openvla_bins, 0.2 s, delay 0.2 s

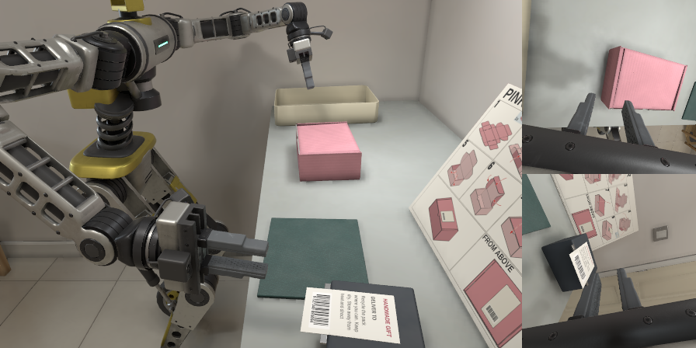R -4 106 478, 98 11 -18, 1 -88 -47, 25. L 146 -267 1141, 24 96 11, -11 14 -98, 40. Base. Camera 1230, -6 -90 -44

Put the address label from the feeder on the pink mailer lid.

128 128 128 128 128 128 58 128 128 128 128 128 128 93 128 128 128
